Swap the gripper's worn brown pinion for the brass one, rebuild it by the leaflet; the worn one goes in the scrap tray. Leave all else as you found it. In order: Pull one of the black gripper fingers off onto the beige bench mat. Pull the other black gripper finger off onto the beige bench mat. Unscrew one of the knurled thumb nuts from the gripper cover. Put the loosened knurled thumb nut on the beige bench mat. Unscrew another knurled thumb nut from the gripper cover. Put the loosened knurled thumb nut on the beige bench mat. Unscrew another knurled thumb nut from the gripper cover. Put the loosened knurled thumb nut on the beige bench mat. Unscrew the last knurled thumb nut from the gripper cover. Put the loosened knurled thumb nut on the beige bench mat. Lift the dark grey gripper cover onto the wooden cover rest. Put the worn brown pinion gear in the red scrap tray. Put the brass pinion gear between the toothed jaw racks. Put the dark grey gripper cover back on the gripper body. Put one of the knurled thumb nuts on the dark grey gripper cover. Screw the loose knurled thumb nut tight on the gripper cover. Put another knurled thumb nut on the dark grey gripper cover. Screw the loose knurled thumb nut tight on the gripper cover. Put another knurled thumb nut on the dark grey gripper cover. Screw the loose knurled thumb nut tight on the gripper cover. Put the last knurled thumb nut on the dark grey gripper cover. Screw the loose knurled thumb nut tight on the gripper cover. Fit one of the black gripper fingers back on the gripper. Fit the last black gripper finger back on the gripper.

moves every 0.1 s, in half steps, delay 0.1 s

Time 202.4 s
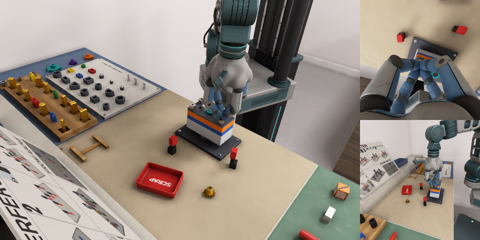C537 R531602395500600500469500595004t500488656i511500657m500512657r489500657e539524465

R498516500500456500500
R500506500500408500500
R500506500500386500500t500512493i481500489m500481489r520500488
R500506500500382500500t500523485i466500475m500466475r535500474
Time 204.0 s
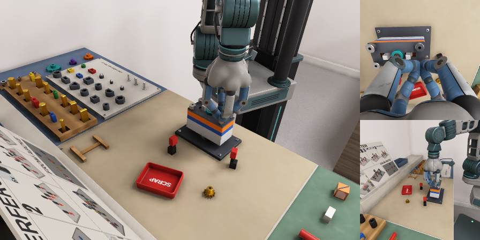C537 R531603395500600500513500401000t500491656i509500656m500509656r491500656e530525466

R500508500500380500500
R500508500502380500500
R500508500502382500500
R500508500500382500500
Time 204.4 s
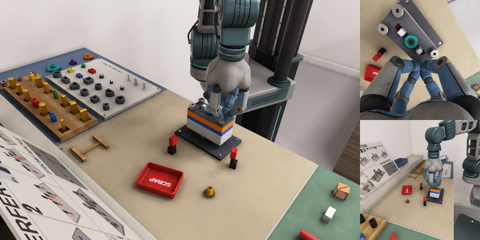C537 R531603395500600500584500445000t500491656i509500656m500509656r491500656e528526466

R502508500500380500500
R502508500500380502500
R500508500500380502500
R500508500500380500500
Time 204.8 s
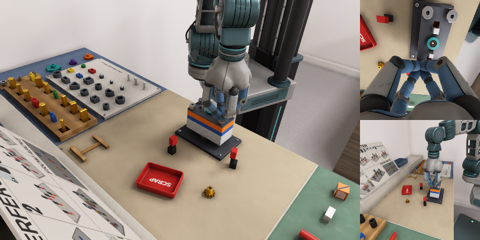C537 R531603395500600500599500517000t500491656i509500656m500509656r491500656e527527466

R500508500502380500500
R500508500500388500500
R500508500500430500500
R500508500500472500500
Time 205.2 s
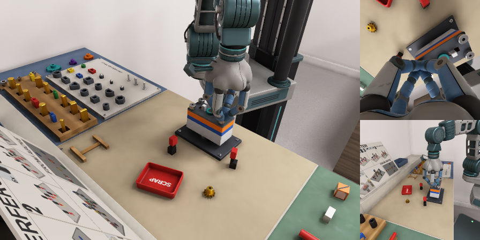C537 R531603395500600500547500588000t500491656i509500656m500509656r491500656e526527466

hold
hold
R500500500t500525483i462500468m500462468r539500468
R500494500500502500500t500522486i465500473m500465473r535500473
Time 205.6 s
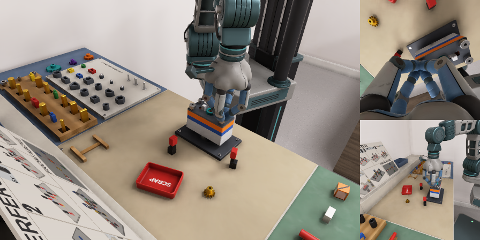C537 R531603395500600500543500591000t500491656i509500656m500509656r491500656e526527466

R500494500500522500500t500515490i474500481m500474481r526500481
R502500500500538500500t500501497i494500494m500494494r506500494
R500506500500530500500t500490501i509500500m500509500r491500500
R500508500t500490502i511500501m500510501r489500501
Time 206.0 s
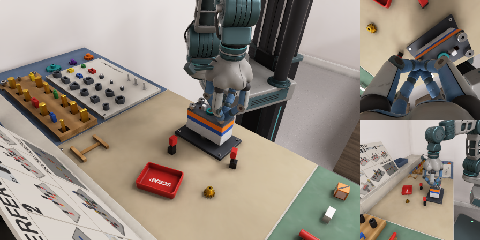C537 R532603395500600500557500582003t500489655i510500656m500511656r490500656e526527466

R500510500
R500512500
R500512500
R498510502t500505500i496500500m500496500r504500500
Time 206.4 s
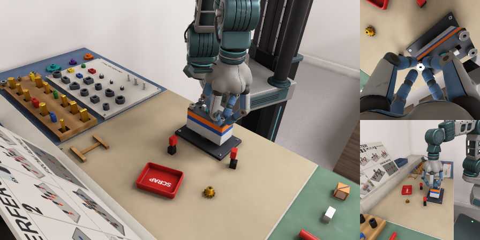C537 R531605395500600500559500581020t500480657i520500657m500519657r480500657e526527466

R500506500
R500502500t500505500i496500500m500495500r505500500
Rt500500499i501500500m500501500r505500500
Rt500502499i498500499m500498499r502500499
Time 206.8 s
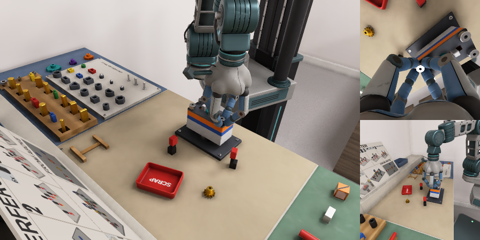C537 R531606395500600500559500581014t500484658i518500658m500517658r483500658e526527465

Rt500505498i493500497m500493497r506500497
Rm500492497
R500498500t500505498m500493497
R500496500r505500497
R500492500
